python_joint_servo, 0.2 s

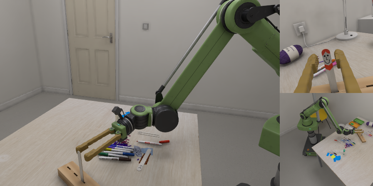R joints -66 56 147 76 40 100, 288 938 873, -26 95 -15, 96 26 0, 34. Torso joints 198. Camera -260 1085 1278, 79 -50 -34, -52 -85 3
arm.servo_j([-1.151, 0.975, 2.573, 1.324, 0.699, 1.743])
arm.gripper.move(0.034)
torso.move(0.198)

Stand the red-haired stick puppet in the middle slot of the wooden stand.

arm.servo_j([-1.147, 0.966, 2.578, 1.326, 0.704, 1.741])
arm.gripper.move(0.074)
